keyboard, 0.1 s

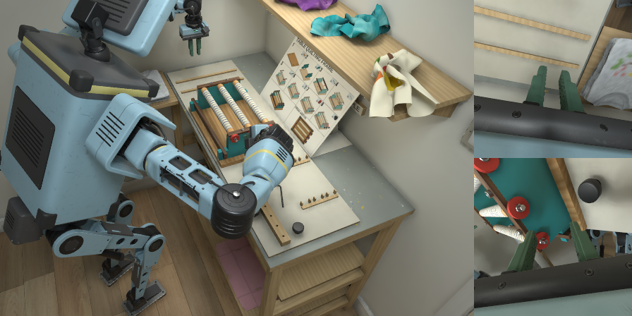R 62 867 914, -35 70 62, 8 68 -73, 48. L -153 821 1430, -1 100 0, -91 -1 -41, 20. Base. Camera 992, 2 71 70, 100 -3 0

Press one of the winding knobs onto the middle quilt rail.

R> d1 f1 k2 e2 j1
